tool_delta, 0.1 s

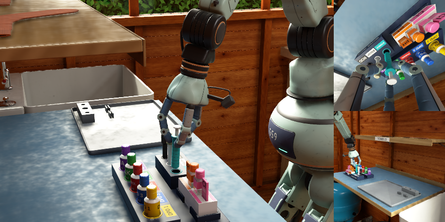R 19 391 968, -23 97 -7, -74 -22 -64, 13, tips 0 -14 146, 13 7 147, -13 7 146. Base. Camera 512, 0 32 95, 100 1 0

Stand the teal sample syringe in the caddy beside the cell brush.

R499500504504503500487t500509496i490493494m510495495 B500500500
